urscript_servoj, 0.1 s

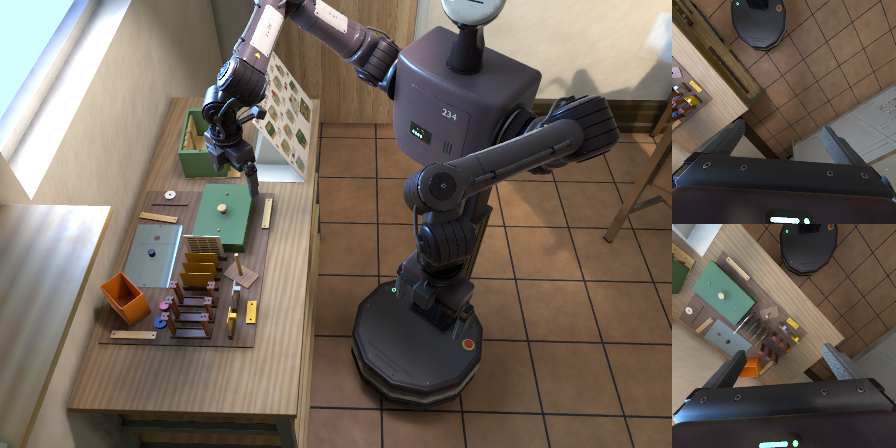R joints 142 33 -137 89 -78 42 132, 525 -266 1339, 0 0 -100, 0 100 0, 110. L joints 146 23 -146 74 -84 54 118, 544 286 1405, 0 0 -100, 0 100 0, 110. Torso joints 939. Base. Camera 1023 512 2266, -46 -43 -77, -68 73 -1
servoj([2.4787, 0.5705, -2.3978, 1.5459, -1.3691, 0.7295, 2.3035]) # right
rq_move(0) # right
servoj([2.5453, 0.4031, -2.5483, 1.2895, -1.4619, 0.9436, 2.0548]) # left
rq_move(0) # left
set_torso([0.939])
set_base([0.000, 0.000, 0.0000])

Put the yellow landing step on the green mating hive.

servoj([2.4780, 0.5705, -2.3980, 1.5446, -1.3682, 0.7292, 2.3030]) # right
servoj([2.5436, 0.4006, -2.5492, 1.2864, -1.4622, 0.9447, 2.0536]) # left
set_base([-0.006, -0.024, 0.1084])
